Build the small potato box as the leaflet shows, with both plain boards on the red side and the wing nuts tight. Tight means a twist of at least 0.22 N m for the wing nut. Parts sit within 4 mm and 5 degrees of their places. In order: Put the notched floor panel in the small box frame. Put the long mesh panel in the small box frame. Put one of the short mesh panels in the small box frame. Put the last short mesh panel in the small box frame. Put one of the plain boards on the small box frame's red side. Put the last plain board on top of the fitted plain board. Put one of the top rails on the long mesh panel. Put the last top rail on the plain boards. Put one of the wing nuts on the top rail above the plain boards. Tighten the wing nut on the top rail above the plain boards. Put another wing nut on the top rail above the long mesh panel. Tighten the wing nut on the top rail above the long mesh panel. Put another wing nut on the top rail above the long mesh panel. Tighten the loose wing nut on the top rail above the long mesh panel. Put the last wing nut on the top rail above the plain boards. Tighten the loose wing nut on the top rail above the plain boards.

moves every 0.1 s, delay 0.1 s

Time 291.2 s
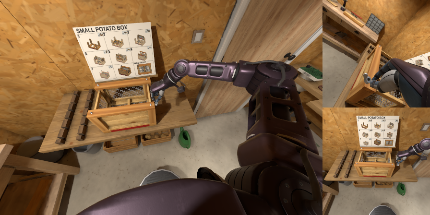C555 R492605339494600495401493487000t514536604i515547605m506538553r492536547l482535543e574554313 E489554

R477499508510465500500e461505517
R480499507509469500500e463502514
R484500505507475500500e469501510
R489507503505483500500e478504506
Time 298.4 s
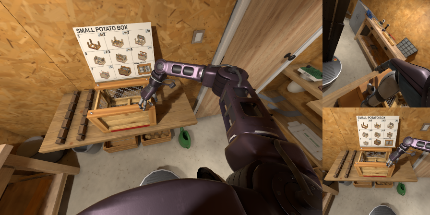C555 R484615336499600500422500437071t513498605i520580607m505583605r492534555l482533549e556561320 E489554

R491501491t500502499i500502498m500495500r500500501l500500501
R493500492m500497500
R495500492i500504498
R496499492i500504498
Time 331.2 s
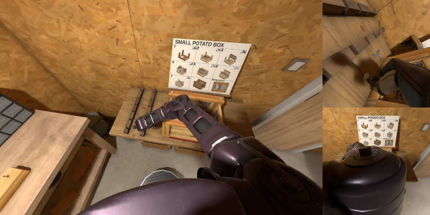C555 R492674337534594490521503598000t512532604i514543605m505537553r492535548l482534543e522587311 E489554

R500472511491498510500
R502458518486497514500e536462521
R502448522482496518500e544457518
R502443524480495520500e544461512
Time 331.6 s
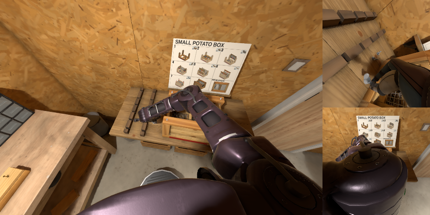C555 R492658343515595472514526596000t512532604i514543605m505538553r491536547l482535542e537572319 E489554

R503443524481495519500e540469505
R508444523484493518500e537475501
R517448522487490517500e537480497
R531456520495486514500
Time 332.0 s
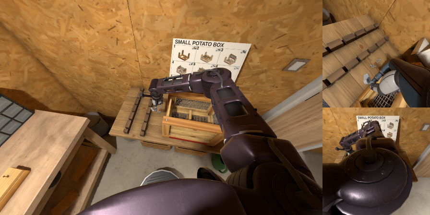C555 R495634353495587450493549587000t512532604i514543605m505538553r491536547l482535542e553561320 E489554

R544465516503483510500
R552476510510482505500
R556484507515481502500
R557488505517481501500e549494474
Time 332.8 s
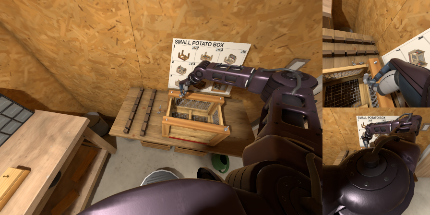C555 R540619362505599485443515581000t512532604i514543605m505538553r491536547l482535542e594554299 E489554

R559493503516483499500
R558495503514485497500t503511496r500501500
R558497503513487494500
R559499502512489492500
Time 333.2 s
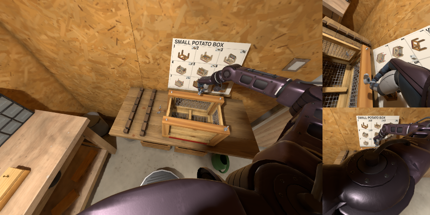C555 R566616365508599509426500567000t513532604i514543605m505538553r491536547l482535542e604556286 E489554

R558502501510491491500
R553503500508494491500
R544505499507495491500
R529510499505497493500
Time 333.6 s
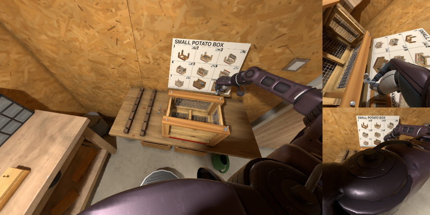C555 R591617366518595524418501558000t513532604i514543605m505538553r491536547l482535542e607557280 E489554

R513513500
R503509500
R500503499500499499500
hold
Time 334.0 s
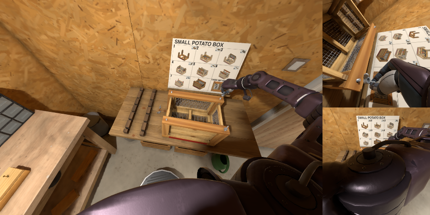C555 R597622366522594528417503556000t513532604i514543605m505538553r491536547l482535542e607558280 E489554

hold
hold
hold
R497498500
hold
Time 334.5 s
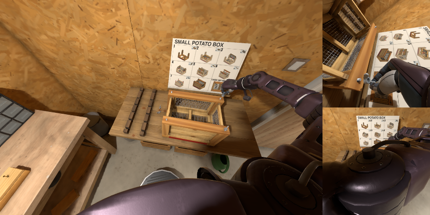C555 R597622366522594528417503555000t513532604i514543605m505538553r491536547l482535542e607558280 E489554

R497499500
hold
hold
R499499499
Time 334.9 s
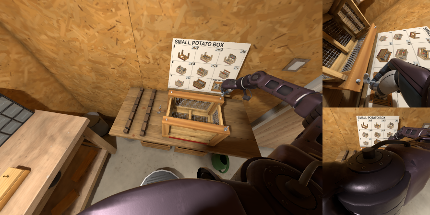C555 R597621366522594528417503555000t513532604i514543605m505538553r491536547l482535542e607558280 E489554

R500501498500500503500
R502506496499500509500
R502509495499500512500
R502508495500500512500
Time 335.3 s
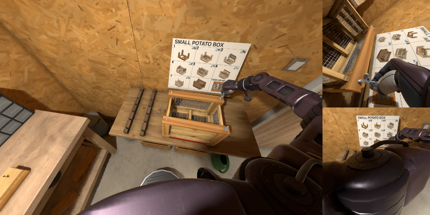C555 R597624365511596527417494555000t513532604i514543605m505538553r491536547l482535542e606560281 E489554

R501505497500501509500
hold
hold
R499499499
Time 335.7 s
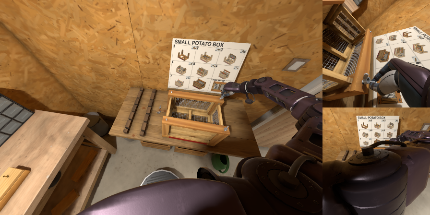C555 R597625365504596527418488556000t513532604i514543605m505538553r491536547l482535542e606562281 E489554

hold
hold
R499501499
hold
R499500500e499498503
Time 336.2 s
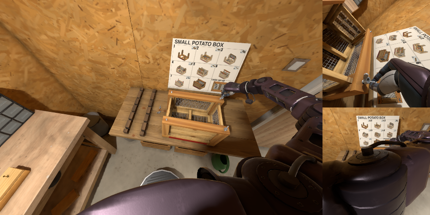C555 R598626365504596527418488556000t513532604i514543605m505538553r491536547l482535542e606562281 E489554

R498500500
R498500500
hold
R499500500
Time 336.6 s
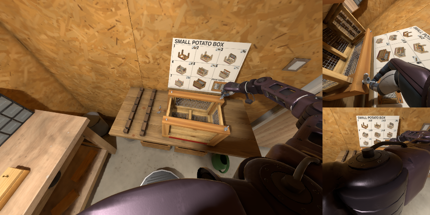C555 R597626365504596527418488556000t513532604i514543605m505538553r491536547l482535542e605561282 E489554

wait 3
R498499499
R498499500
R498499500
hold
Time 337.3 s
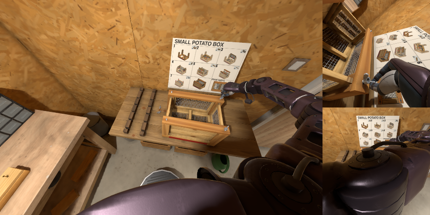C555 R597626365504596527418488556000t513532604i514543605m505538553r491536547l482535542e605561282 E489554

hold
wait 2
R498500500500499501500
R498501500
R499501500500500500500
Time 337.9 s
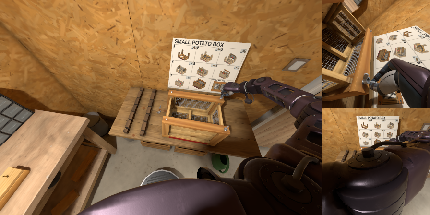C555 R597626366503596527418487555000t513532604i514543605m505538553r491536547l482535542e605562283 E489554

hold
R499500499
hold
hold
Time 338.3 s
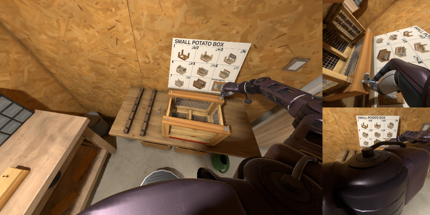C555 R597627366503596527418487556000t513532604i514543605m505538553r491536547l482535542e605562283 E489554

R498498499504500496500
R497497498507500494500
R498498497505500496500
hold
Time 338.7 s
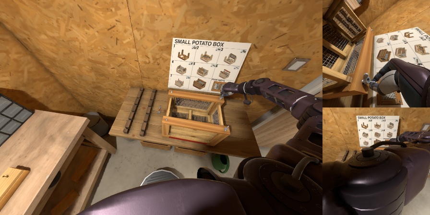C555 R597626366508594533417488555000t513532604i514543605m505538553r491536547l482535542e606561280 E489554

hold
hold
R499500500499500501500
R499500500498500502500
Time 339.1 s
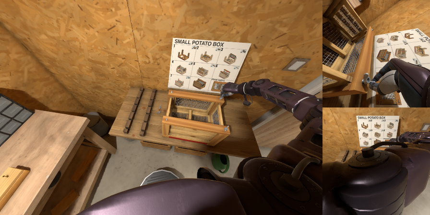C555 R597626365508594533417488555000t513532604i514543605m505538553r491536547l482535542e606561280 E489554

R499500500496500502500
R499500500496500503500
R500501501496500503500
R500501500496500502500
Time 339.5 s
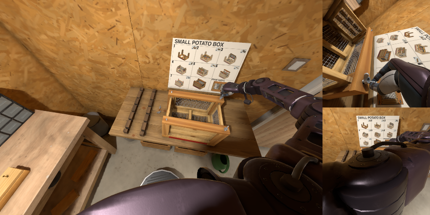C555 R597627366504596528418487556000t513532604i514543605m505538553r491536547l482535542e605562283 E489554

R499500500498500501500
R499500499
hold
hold
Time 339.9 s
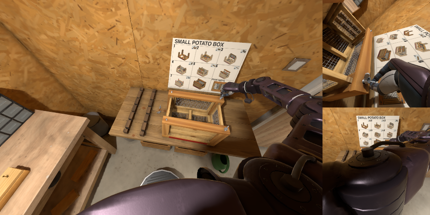C555 R598627366503597526418488556000t513532604i514543605m505538553r491536547l482535542e604562284 E489554

hold
R498500498
hold
hold
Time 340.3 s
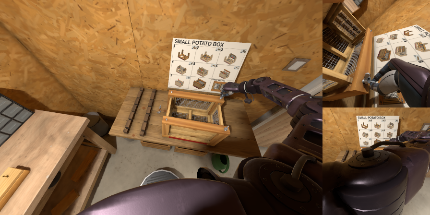C555 R597627366503597526418488556000t512532604i514543605m505538553r491536547l482535542e604562284 E489554

hold
R498499498
hold
hold
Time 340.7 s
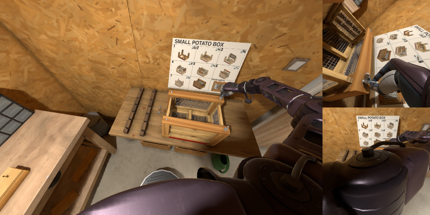C555 R597627366503597526418488556000t512532604i514543605m505538553r491536547l482535542e604562283 E489554

R499500498
hold
hold
hold
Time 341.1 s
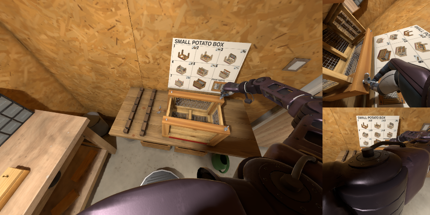C555 R597627366503597526418488556000t512532604i514544605m505538553r491536547l482535542e604562283 E489554

Rt504511496
R498500499
hold
hold
hold
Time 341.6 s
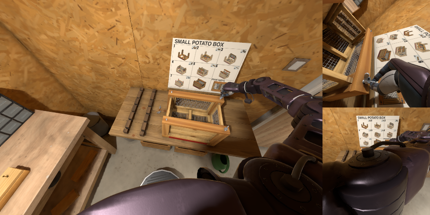C555 R597627366503597526418488556000t513532604i514543605m505538553r491536547l482535542e604562283 E489554

hold
R498500499499499500500
hold
R498500499500500500500
hold
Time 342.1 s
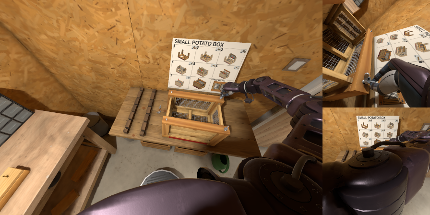C555 R597627366503597525418488555000t513532604i514543605m505538553r491536547l482535542e604562284 E489554

hold
R498499499
hold
hold
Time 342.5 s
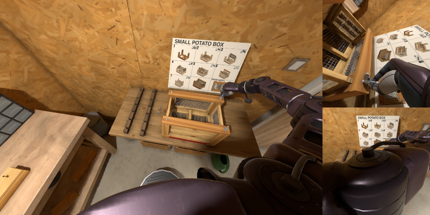C555 R597627366503597525418488555000t513532604i514543605m505538553r491536547l482535542e604562284 E489554

R499499500
hold
hold
R498499499501500500500
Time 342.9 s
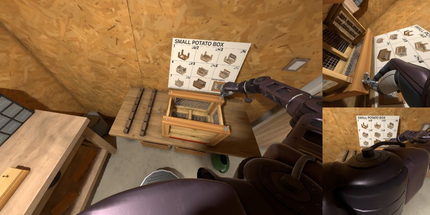C555 R597627366503597525418488555000t514532604i514543605m505538553r491536547l482535542e604562284 E489554

hold
R499499499
hold
R499500499500501500500
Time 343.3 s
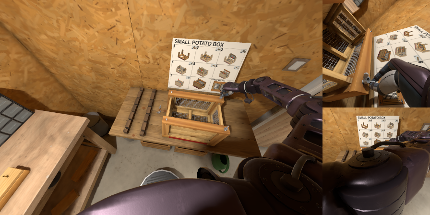C555 R597627366503597526418487555000t514532604i514543605m505538553r491536547l482535542e604562284 E489554

hold
R499500499
hold
R499500499
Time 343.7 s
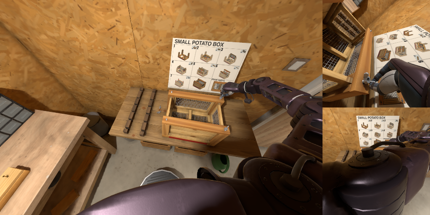C555 R597627366503597526418487556000t514532604i514543605m505538553r491536547l482535542e604562284 E489554

hold
R498500500
Rt502511496
hold
R499499499
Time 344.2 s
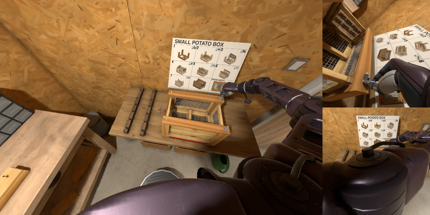C555 R597627366503597526418487556000t514532604i514543605m505538553r491536547l482535542e604563284 E489554

Rt501508498i501491497
Rt500503499i500497499
Rt500499500i500501500
Rt501497500i500503500
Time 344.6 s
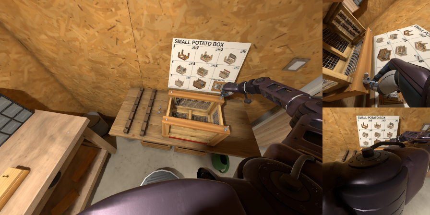C555 R597627366503597526418487556000t513531604i514544606m505538553r491536547l482535542e604563284 E489554

Rt501495500i500505500
Rt500483500i499520499m500499504r500498502l501498502
Rt499478500i499526499m500499503r500499503l500498504
Rt499483500i499521500m500499506r500498505l500499503
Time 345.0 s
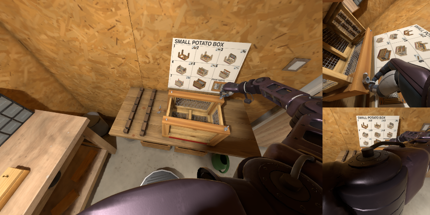C555 R597627366503597526418487556012t514521605i513555606m505537554r492535548l482534543e604563284 E489554

Rm500500505r500499503l500500505
Ri500502500m500500505r500500502
Rm500500504r500500502
hold
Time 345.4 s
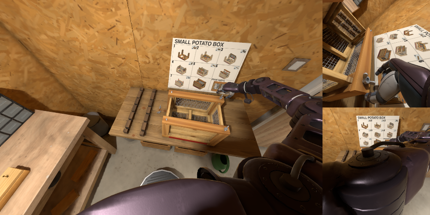C555 R597627366503597526418487556033t513508604i513570605m505537561r492534553l482533549e604563284 E489554

R498499498498500500500r500500502l500500501
R496499496491499501500r500500502
R495499493484498501500
R495498493483498501500
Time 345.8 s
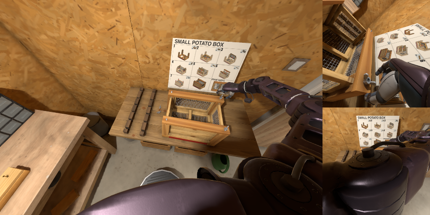C555 R596627364501599513417493556033t513508604i513570605m505537562r492534555l482533550e602562287 E489554

R496499494486499501500
R497499496492499501500
hold
hold
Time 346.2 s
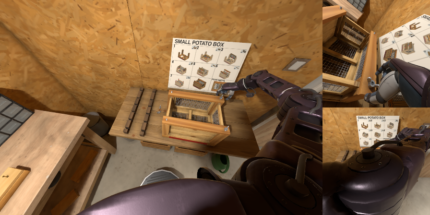C555 R596627362500600500417500555033t513508604i513570605m505537562r492534555l482533550e599563291 E489554

hold
hold
Rt500498501i501503501m500500504
Rt500492501i503509501m499504519
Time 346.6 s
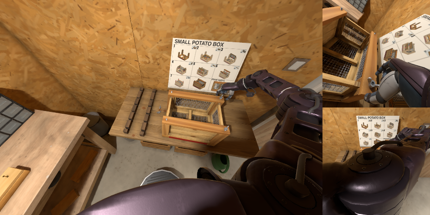C555 R596627362500600500417500555033t513508605i513571605m505536563r492534555l482533550e599563292 E489554

Rt500486500i505514500m499524537
Rt500485498i505512499m500544537
Rt500489498i504509498m501544523
Rm501532506
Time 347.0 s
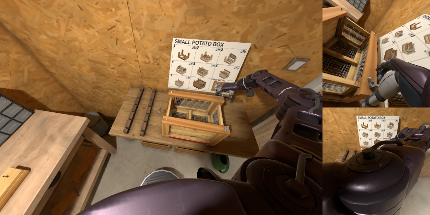C555 R596627362500600500417500555079t513491604i519587605m505579606r492534555l482533550e599563292 E489554

Ri501503499m501516500
hold
R498499499t500505501i500494501m500495500
R492499498t500509501i500491501m500489500
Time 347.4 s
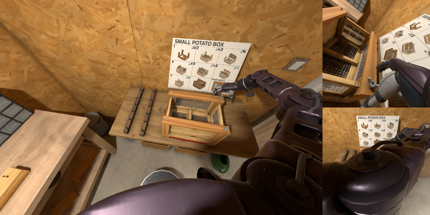C555 R595627362500600500417500555080t513492604i519585605m505586605r492534555l482533550e599563292 E489554

R486498497500501499500m500495500
R485499500t500506500i500495500m500495500
R487500504500500500500t500504501m500498500
R488501505t500508501i500495501m500494500r500500499l501500499
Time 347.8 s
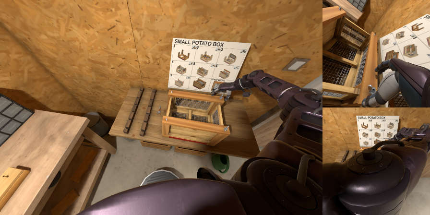C555 R590627363500600500417500556066t513500604i519579605m505579605r492534555l482533550e599562291 E489554

R489500503t500501500i501500500m500499500r500499500l501500500
R490499501
R492499500i500502500r500500501
R492499501t500499500
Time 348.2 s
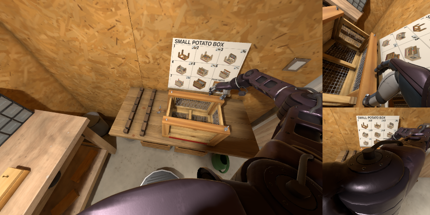C555 R586628364500600500417500556067t512499604i520579605m505578605r492534555l482533550e599562292 E489554

R491499503e496498505
R492499505t501503500
R493499506
R495499507t501506501
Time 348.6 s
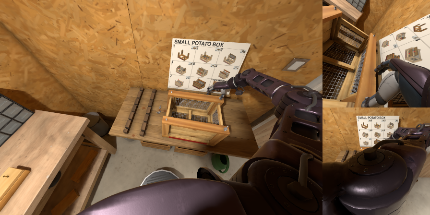C555 R584628366500600500417500556069t513496604i520578606m505578605r492534556l482533550e597562294 E489554

R496499508t500507501
R498499508
R500499508t497509501
R502499508t495509501
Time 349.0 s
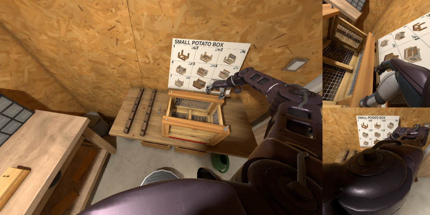C555 R585628370500600500417500556067t519498604i520578606m505578605r492534556l482533550e594564298 E489554

R503500508t493509501
R505500506t492507500
R506500504t491505500
R507500501t490502499
